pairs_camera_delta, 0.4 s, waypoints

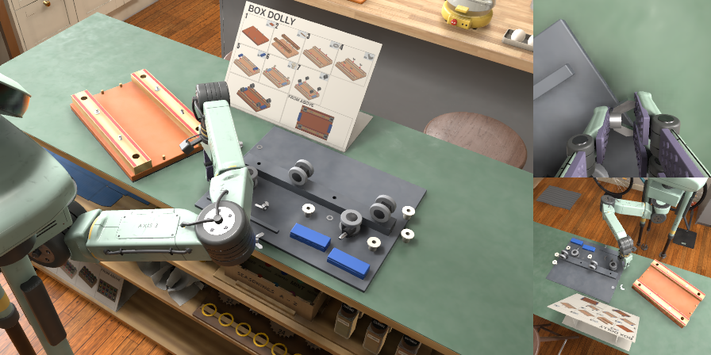R -125 -1 1415, -2 72 70, -43 -64 64, 19. Base. Camera 1894, 2 -72 -69

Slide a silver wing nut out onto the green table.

position x=-2 y=-9 z=-4 grip=-12 | base forward=+0 left=+0 turn_left=+0.0
